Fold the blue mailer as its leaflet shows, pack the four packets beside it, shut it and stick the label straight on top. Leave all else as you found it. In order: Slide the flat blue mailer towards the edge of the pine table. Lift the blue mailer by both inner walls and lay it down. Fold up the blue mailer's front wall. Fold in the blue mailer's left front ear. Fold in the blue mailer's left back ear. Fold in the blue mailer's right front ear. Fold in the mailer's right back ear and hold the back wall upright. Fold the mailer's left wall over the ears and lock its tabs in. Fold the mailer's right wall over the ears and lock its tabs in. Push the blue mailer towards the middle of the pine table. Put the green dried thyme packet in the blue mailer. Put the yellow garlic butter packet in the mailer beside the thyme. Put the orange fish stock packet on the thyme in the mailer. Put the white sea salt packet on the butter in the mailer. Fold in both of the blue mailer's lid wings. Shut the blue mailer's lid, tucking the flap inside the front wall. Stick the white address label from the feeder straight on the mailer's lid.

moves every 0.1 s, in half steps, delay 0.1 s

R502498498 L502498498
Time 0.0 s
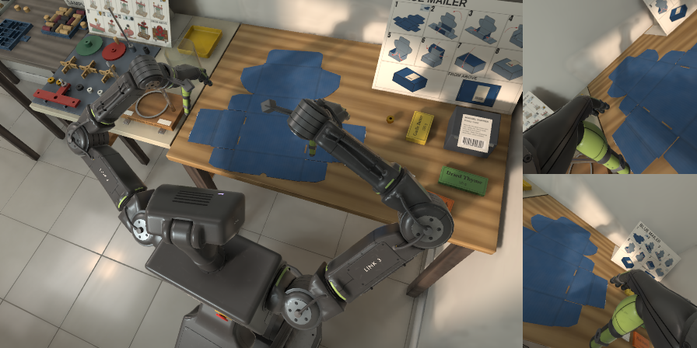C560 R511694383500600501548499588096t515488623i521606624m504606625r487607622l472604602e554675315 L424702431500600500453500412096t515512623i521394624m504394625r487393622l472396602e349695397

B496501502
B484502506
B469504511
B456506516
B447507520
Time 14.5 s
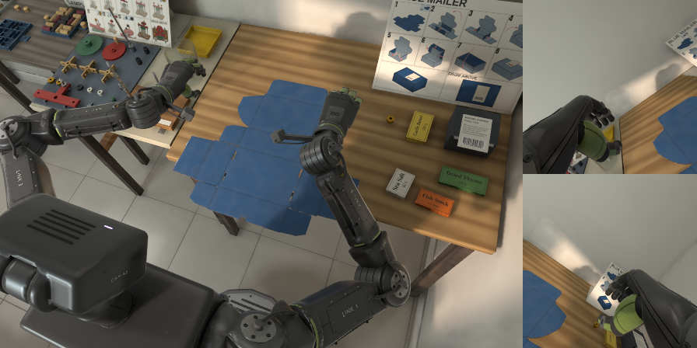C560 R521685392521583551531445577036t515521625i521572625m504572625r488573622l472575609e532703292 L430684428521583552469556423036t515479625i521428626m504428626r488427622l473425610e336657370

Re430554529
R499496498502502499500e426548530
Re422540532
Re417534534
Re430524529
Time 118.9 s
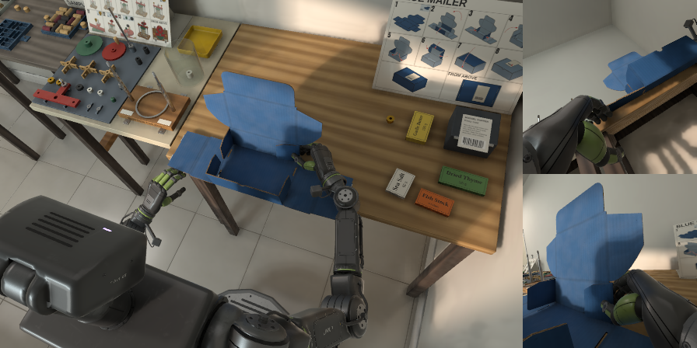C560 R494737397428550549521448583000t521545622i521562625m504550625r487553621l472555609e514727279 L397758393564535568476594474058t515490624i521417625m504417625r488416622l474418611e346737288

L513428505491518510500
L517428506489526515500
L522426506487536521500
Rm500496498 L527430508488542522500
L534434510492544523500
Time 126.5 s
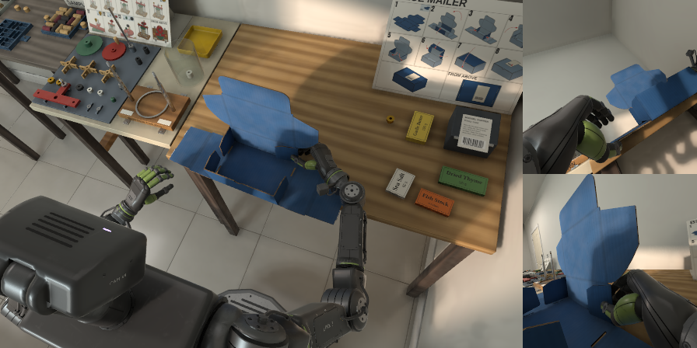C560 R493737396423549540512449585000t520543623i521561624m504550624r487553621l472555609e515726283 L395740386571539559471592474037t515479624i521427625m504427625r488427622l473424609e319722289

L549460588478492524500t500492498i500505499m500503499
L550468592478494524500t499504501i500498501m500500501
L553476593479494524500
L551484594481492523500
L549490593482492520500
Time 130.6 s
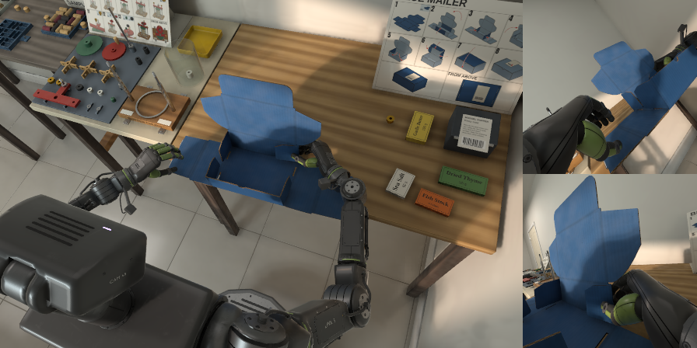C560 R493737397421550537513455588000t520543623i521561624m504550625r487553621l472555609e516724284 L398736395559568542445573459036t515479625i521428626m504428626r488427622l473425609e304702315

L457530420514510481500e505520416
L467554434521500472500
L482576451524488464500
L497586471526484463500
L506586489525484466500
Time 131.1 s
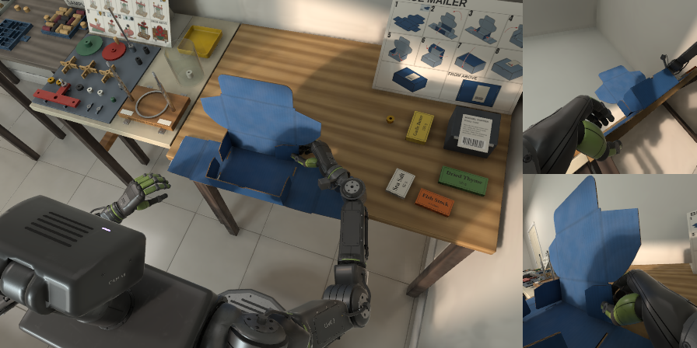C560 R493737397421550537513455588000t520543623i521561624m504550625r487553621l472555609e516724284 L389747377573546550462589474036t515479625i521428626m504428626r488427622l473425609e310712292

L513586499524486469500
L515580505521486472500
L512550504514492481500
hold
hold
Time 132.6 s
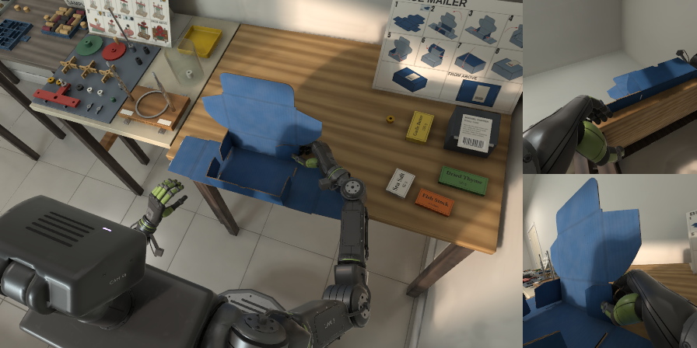C560 R494737397421549537513455588000t520543622i521561624m504550625r487553621l472555609e516724284 L394767386575513565490599492056t515489625i521418626m504418626r488417622l473414609e341736305

L512482536502500499500
L508468520
L503458507
L502454499499502503500
L503454497497504503500
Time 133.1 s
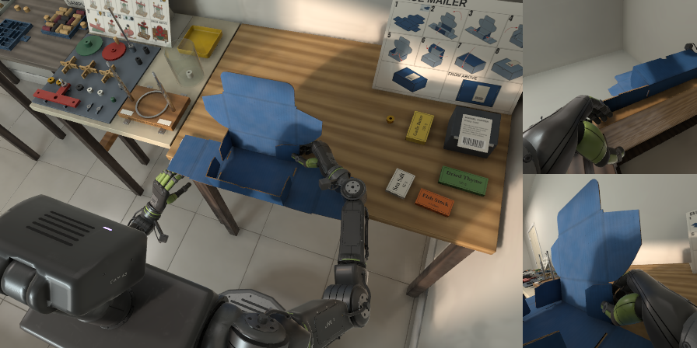C560 R494737397421549537513455588000t520543622i521561624m504550625r487553621l472555609e516724284 L398762396575511565492599493058t515490624i521417626m504417626r488417622l473414609e342736309

L505454496497506503500
L507452497498506505500
L507452495496508506500m500499499
L507454495493512509500
L509454496492514512500
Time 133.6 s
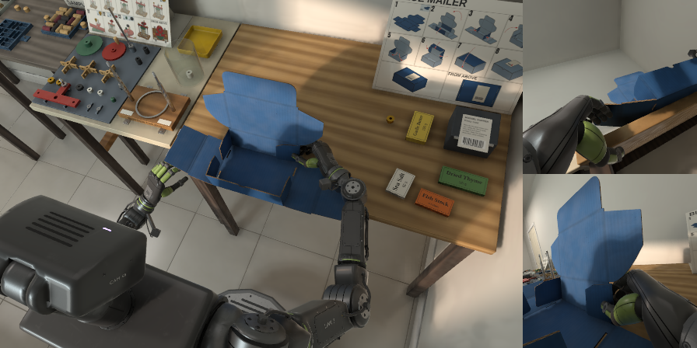C560 R494737397421549537513454588000t520543622i521561624m504550625r487553621l472555609e516724284 L400749396578517560487599490057t515490624i521417626m504417625r488417622l473414609e333731306

L510454494491516515500
L510456494489516515500
Ri500490497 L509472494494510511500
hold
L501496497500502500500i501498499
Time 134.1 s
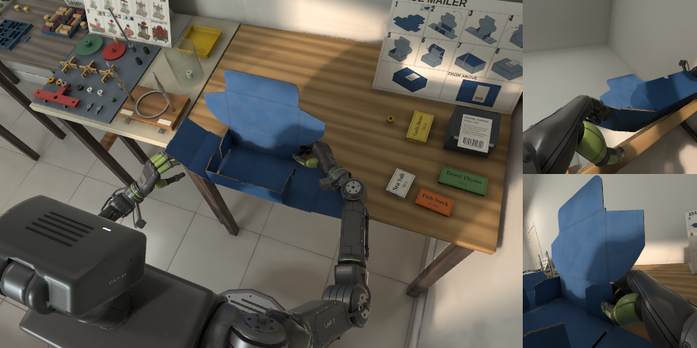C560 R494737397421549537513455588000t520543622i521561624m504550625r487553621l472555609e516724284 L402739394582531548473595484058t515490624i521418626m504416625r488417622l473414609e320723309

hold
L499498498
L502496499
L510486503497506508500
L517474506493512514500
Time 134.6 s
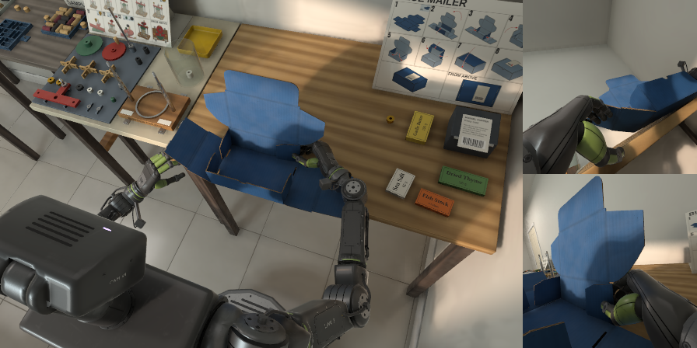C560 R494737397421549537513455588000t520544622i521562625m504550625r487553621l472555609e516724284 L403739394582531548473595484058t515490624i521417625m504416625r488417622l473414609e320722309

L521468509493514516500i500498501m500500501
L523466510494516517500
L525466509497520519500
L526466507499522518500
L528466506501524519500
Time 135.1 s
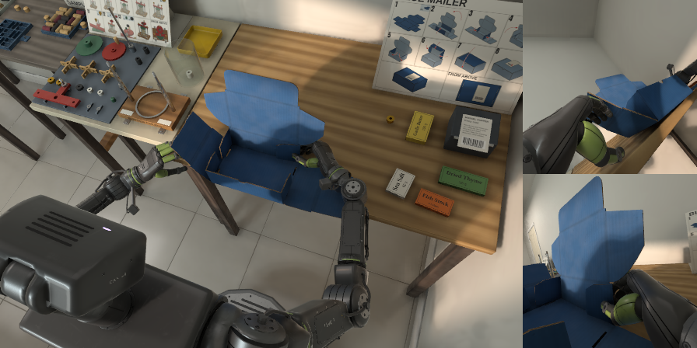C560 R494737397421549537513455588000t520544622i521562625m504550625r487553621l472555609e516724284 L408732396582546534457589485058t515490624i521417626m504416626r488417622l473414609e314712322

L528468506501524519500
L528466506501524519500
L526468505501524519500
L516480502501516513500
hold
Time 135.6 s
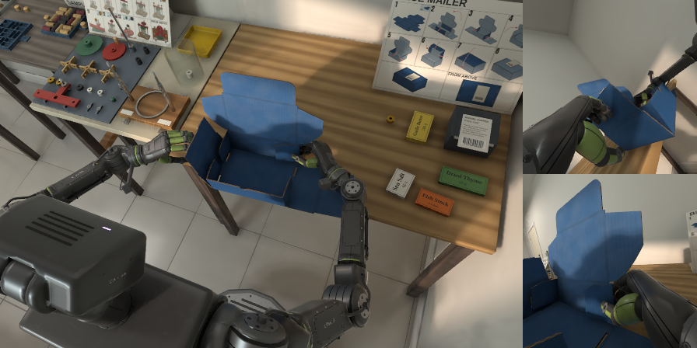C560 R494737397421549537513455588000t520544622i521562625m504550625r487553621l472555609e516724284 L415725397579558518441581496058t515490624i521417626m504416626r488417622l473414609e313699339

Li499498499
hold
hold
hold
R499502498
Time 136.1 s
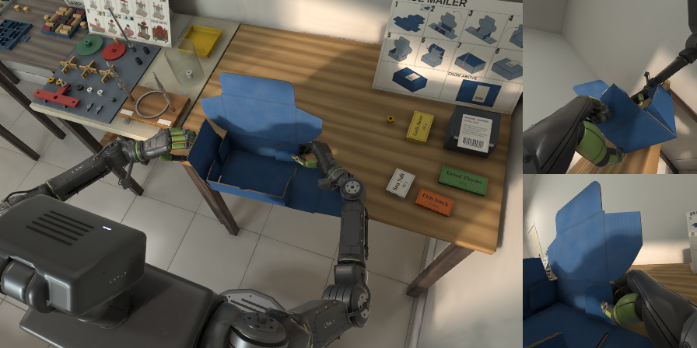C560 R494737397421549537513455588000t520544622i521562625m504550625r487553621l472555609e516724284 L416723397578561514438579499059t515490624i520417625m504416626r488417622l473414609e313698341

Li501498500
L503496497i501498501
hold
hold
hold
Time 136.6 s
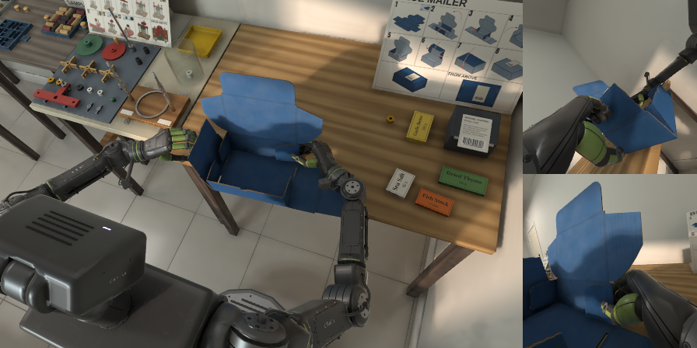C560 R494737397421549537513455588000t520544622i521562625m504550625r487553621l472555609e516724284 L417723397578561514438579499059t515490624i521416626m504416626r488417622l473414609e313698341

L520486501505506507500
L539476501512510514500i500499500
L548470502514514518500
L548474502514514518500
L546482503518514517500
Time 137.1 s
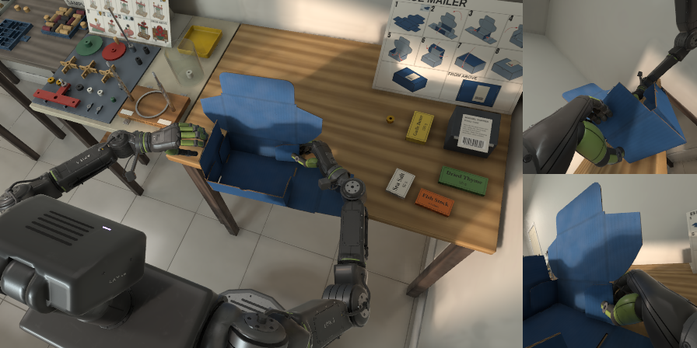C560 R494737397421549537513455588000t520544622i521562625m504550625r487553621l472555609e516724285 L424719398572568513431572510059t515490624i521416626m504416626r488417622l473414609e317695347

L545494503521514513500
R500502494506500498500 L545506503522514511500
R500502494510500498500 L540512503521514509500
R497502493512500497500 L525508498513508505500i500498499
R497502493509500496500
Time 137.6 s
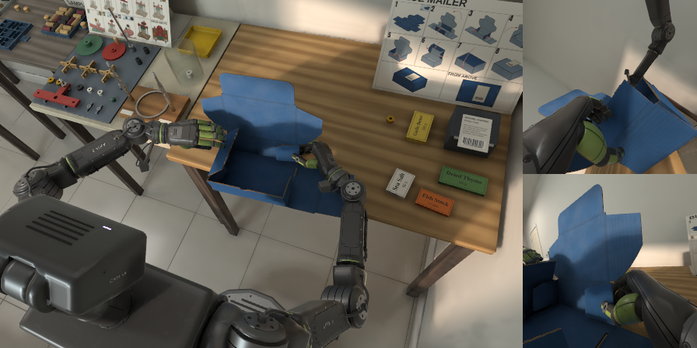C560 R494737397422548539513451586000t520544622i521562625m504550625r487553621l472555609e515725284 L435719400567572517427561531058t515490624i521417626m504416626r488417622l473414609e326694356

R498502494507500497500
hold
hold
R498502494e506496500 Li500499501
R497502493500498500500e507496497 L504500498501502502500
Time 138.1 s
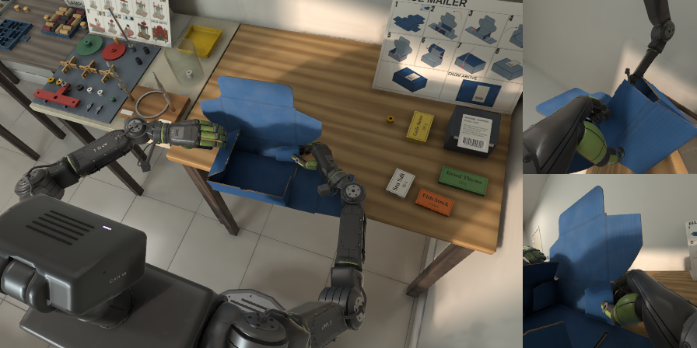C560 R494737396423548542512447584000t520544622i521562625m504550625r487553621l472555609e514726283 L435720399567572518426560531059t515490624i521417625m504416626r488417622l473414609e326694357

R497500493e502500499 L514510498511504511500
R495500493 L525522498522506521500
L525524498527508530500i501500500
L520524496527506534500
L511514495516502524500i501501500
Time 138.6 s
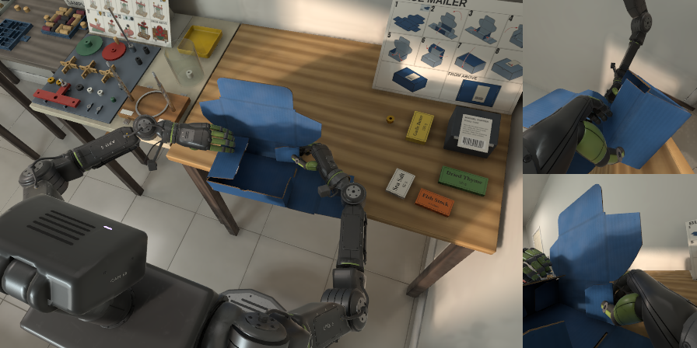C560 R494737396422548541512447584000t520544622i521562625m504550625r487553621l472555609e515726282 L439725400555579526420541543059t515490624i521415625m504416626r488417622l473414609e330691361

hold
L497498499501500502500i500501500
L497500499
Li500502500
hold
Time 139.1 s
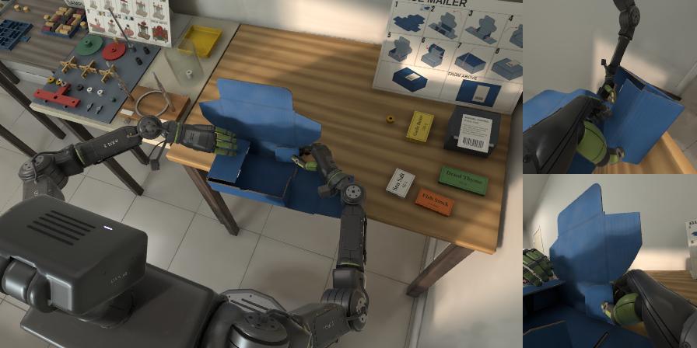C560 R493737395422548541512447584000t520544622i521562625m504551625r487553621l472555609e515726282 L440726400549582529417533545059t515490624i521415625m504416626r488417622l473414609e332688364

L501502497503498503500t500494500i500509500m500505500r500505500l500505500
L504510494509492511500i500511500
L505518491515488520500i500505500m500505500r500505500
L505524491517486521500t500496500i500505500m500506500r500505500l500504500
L503526492516486519500t500496500i501500500l500504500
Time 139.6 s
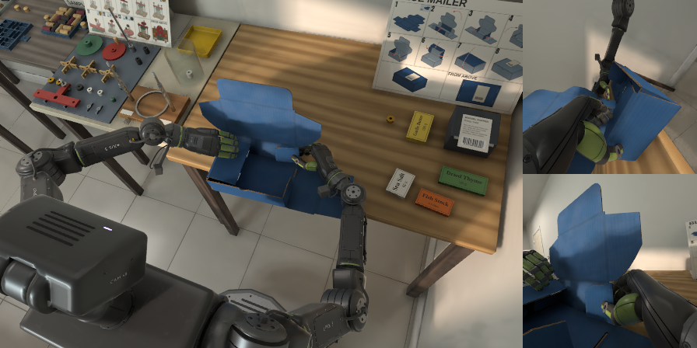C560 R493737395422548541512447584000t520544622i521562625m504551625r487553621l472555609e515726282 L441728399540584538412523542049t515485624i521420625m504421626r488422622l473419609e332684365

L499528492516488517500t500499500i501501500m500501499r500504500l500505500
L498526494516490513500t500494499i500503499m500500499
L495526493515492509500t500493499i500505499m500502499r500503500l500503500
L492526497513492510500i500505500m500502500
L489518500509494507500t501495500i500504500m500503500r500503500l500502500
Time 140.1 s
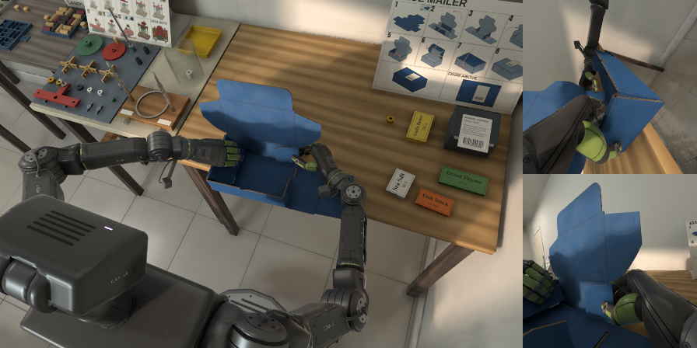C560 R493737395422548541512447584000t520544622i521562625m504551625r487553621l472555609e515726282 L440736398525581553406506535040t515479624i521423625m504426625r488427622l473425609e334683366

L488514503509496505500t501495500i500505500m500503500l500503500
L486512503508496503500t501494500i500505500m500503500r500503500
L486510503506496504500t500505501i500502501m500498501r500496500l500496500
hold
hold
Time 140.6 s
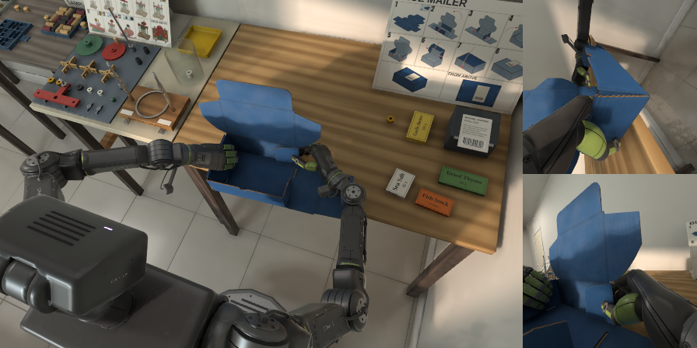C560 R493737395422548541512447584000t520544622i521562625m504551625r487553621l472555609e515726282 L437739399519579558405500531034t516476624i521425626m504427625r488428622l473425609e333686365

Lm500499500
hold
R499498498 L499498498i501502499
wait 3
Li500503500
Lt500495500i499500500m500506500r500505500l500504500
L498500496
L497500497500502500500t500495500r500505500l500504500
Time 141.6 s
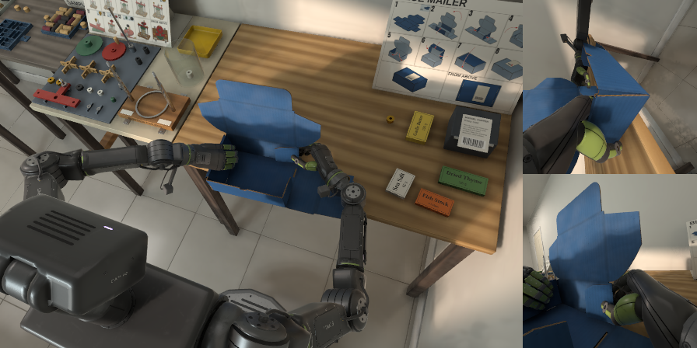C560 R493737395422548541512447584000t520544622i521562625m504551625r487553621l472555609e515726282 L437739399519579559405500531039t515480625i521425625m504427626r488426622l473423609e333687365

Lt500495500m500500499r500505500l500505500
L497498499499502498500t500496500r500505500
L497498497498504494500t500496500r500505500l500505500
L497496497496508491500t499496500r500501500l500505500
L497494499495510489500t499496500l500505500
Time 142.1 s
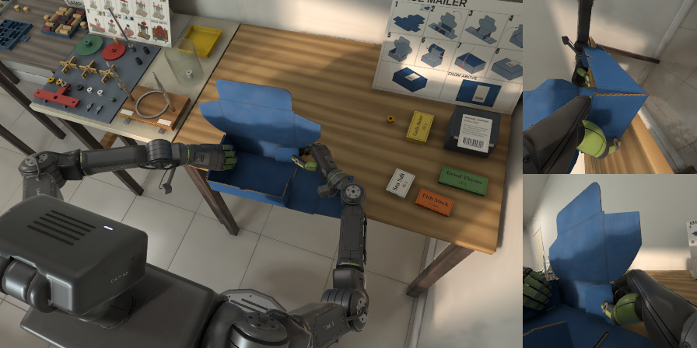C560 R493737395422548541512447584000t520544622i521562625m504551625r487553621l472555609e515726282 L436739399521579558406501533032t516473625i521424625m504428625r488433622l473430609e332686364

L497492499495510489500t500496500r500500499l500505500
L497492499497510488500t500496500l500505500
L497494499497508488500t500496500l500505500
L499494498495508489500t500496500l500505500
L500494500496508491500t501491497i500505499m500503499r500499500l500491500e498494501
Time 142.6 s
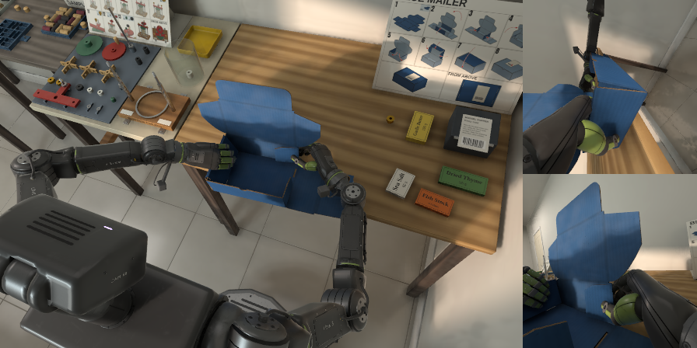C560 R493737395422548541512447584000t520544622i521562625m504551625r487553621l472555609e515726282 L436738399535578552410513541026t515467625i521424625m504428625r488432622l473438609e329682364

L500494500500504494500t502477491i500513498m501507498r500501500
Lt504466483i500519496m501510497r500502499
Lt503468483i500517496m500509497
L503496497501500502500t503469484i500517495m500510497r500504499l500502500
L505496496503494507500t503470485
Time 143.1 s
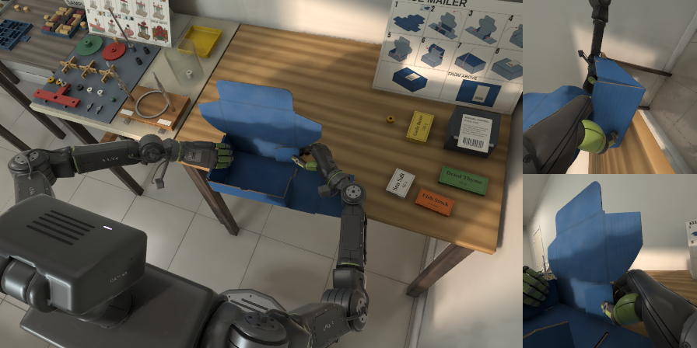C560 R494737395422548541512447584000t520544622i521562625m504551625r487553621l472555609e515726282 L436738399540577550412517544015t516460623i521429625m504431624r488433621l473429609e329682364

L506496493505488513500
L509496494507486517500i499516496r500503499l500502500
L507496497508486519500t502470484r500503499
L506494498505490511500
Lt502468483m500507499l500502499
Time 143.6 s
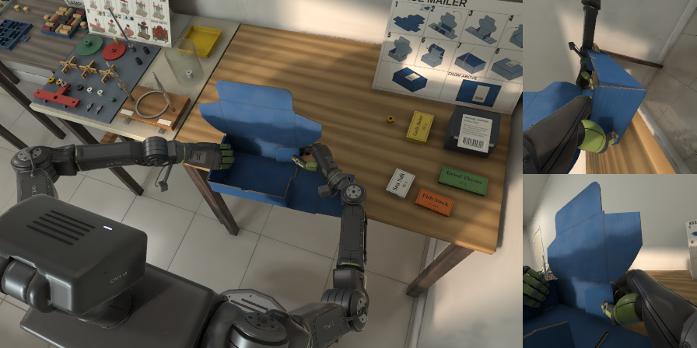C560 R494737395422548541512447584000t520544622i521562625m504551625r487553621l472555609e515726282 L436738399526579556407505536011t517460623i521433624m504435623r487436620l473433609e331681365

hold
L502498499
hold
Lt502468483m500507498r501502500
Li500511497
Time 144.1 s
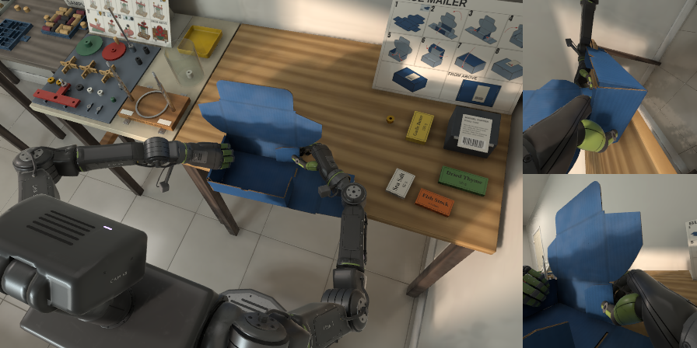C560 R494737395422548541512447584000t520544622i521562625m504551625r487553621l472555609e515726282 L436738399523579557406503534007t516458623i521436623m504436624r487436620l473435609e331681365

Lm500506498r500502500
L505494496500504496500i500510497m501506498r500503499
L504494494497510486500m501507498
L502494495494516481500
L501494497494516481500e492494497
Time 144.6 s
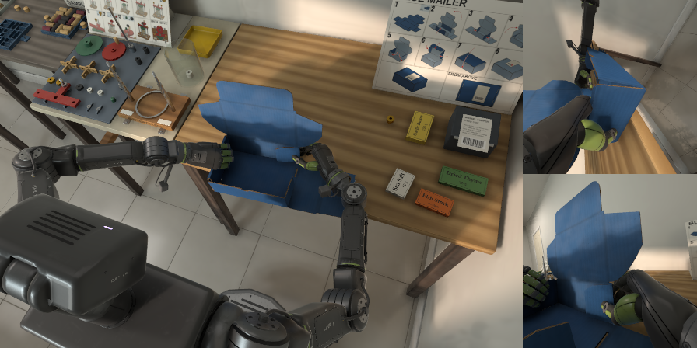C560 R494737395422548541512447584000t520544622i521562625m504551625r487553621l472555609e515726282 L436738399527579555407506537004t516456623i521437623m504438624r488437620l473435609e331680365

L502492499496514480500
L503494497495516478500
L504490494495518476500
L504490490496516480500i499508498m500504498r500502500
L506490489499510487500t502466482i499506499
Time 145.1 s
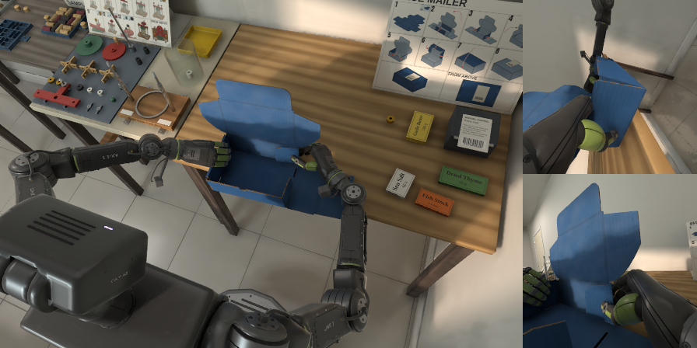C560 R493737395422548541511447584000t520543622i521561625m504550625r487553621l472555609e515726282 L435738400544577547414522546005t516460624i521440623m505440624r488439620l473435609e328684363

L507492486503502501500
L509492485506496510500
L510492487507494512500t502465481r500503499
L511492485505494511500t502468482i500508497m500505498
L511494485505492511500m500506498l500501500
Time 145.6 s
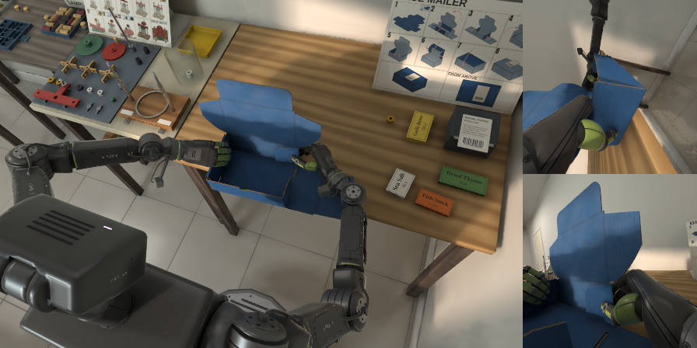C560 R493737395422548541512447584000t520543622i521561625m504550625r487553621l472555609e515726282 L435738401537578551410515542004t516457623i520438624m504438624r488437621l473434609e330676366

L510496487508488514500t502470483i500510497
L510496494509484516500
L508494499507486512500
hold
Li500509497
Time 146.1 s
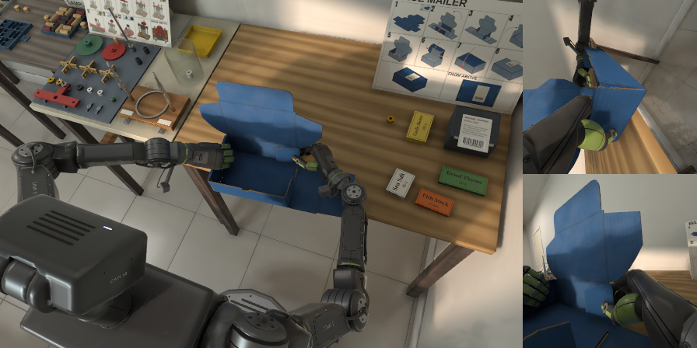C560 R494737395422548541512447584000t519543622i521561625m504551625r487553621l472555609e515726282 L436738399520579558405500533004t516457623i520438624m504438624r488438620l473435608e333678367

Lt501470483
hold
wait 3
Le504512498
hold
L504494498
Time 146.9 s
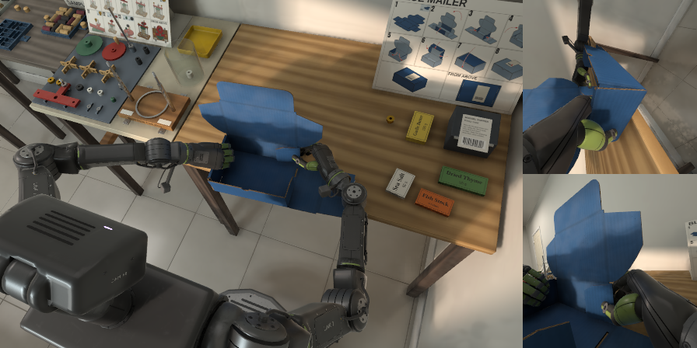C560 R494737395422548541512447584000t519543622i521561625m504551625r487553621l472555609e515726282 L436738399520579558405500532004t516457623i521438624m504438624r488438620l473435608e333679367

hold
hold
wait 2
R497500499500502500500 L506496504500502500500
R499502498500504500500 L508496510500504500500
R502500499502506499500 L510496513499506498500
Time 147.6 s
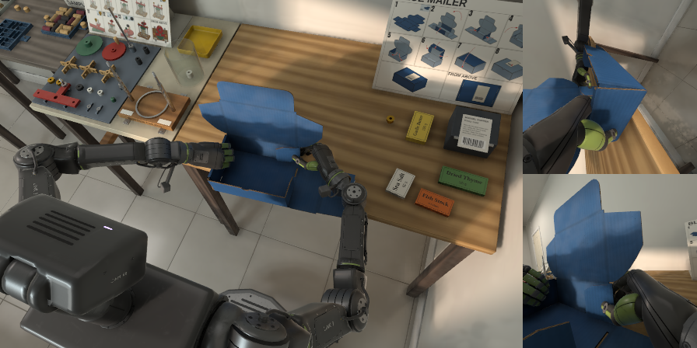C560 R494737395422548541512447584000t519543622i521561625m504551625r487553621l472555609e515726282 L436738399520579558405499533004t516457623i521438624m504438624r488438620l473435608e333679367

R504500498501506497500 L510496513499506498500
R504498500500506500500 L510496515500506500500
R504498500500506500500 L510496513500506500500
R502498499
L503496501
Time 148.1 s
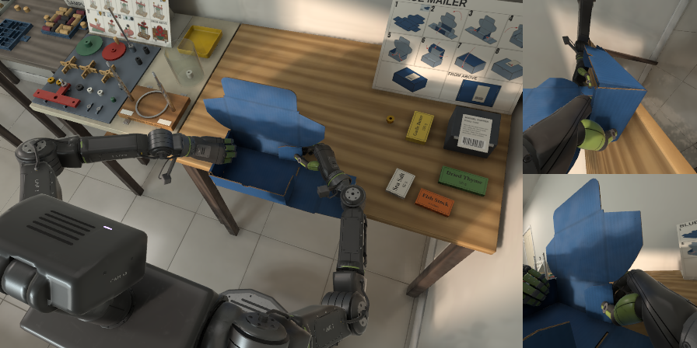C560 R496737396425548546518447583000t519543622i521561625m504551625r487553621l472555609e515726280 L438738404524579557408500539004t516457623i521438624m504438624r488438620l473435608e336677369

hold
hold
L503504497500496500500r501505499
L504512494
L504512494500496500500
